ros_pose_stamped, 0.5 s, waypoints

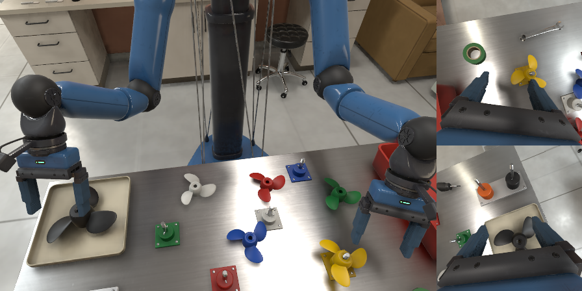R 576 -467 143, 51 -10 -86, -19 -98 0, 94. L 721 169 91, 45 -21 -87, -42 -91 0, 84. Camera 883 -177 631, -65 8 -75, 14 99 -1
right_pose: {position: {x: 0.5760, y: -0.4671, z: 0.1428}, orientation: {x: 0.959, y: -0.091, z: 0.267, w: 0.024}}
right_gripper: {position: 0.0940}
left_pose: {position: {x: 0.7209, y: 0.1694, z: 0.0907}, orientation: {x: 0.944, y: -0.206, z: 0.252, w: 0.055}}
left_gripper: {position: 0.0838}

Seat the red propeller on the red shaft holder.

right_pose: {position: {x: 0.5761, y: -0.4671, z: 0.1427}, orientation: {x: 0.959, y: -0.091, z: 0.267, w: 0.025}}
left_pose: {position: {x: 0.5751, y: 0.0516, z: 0.0751}, orientation: {x: 0.912, y: -0.306, z: 0.259, w: 0.089}}
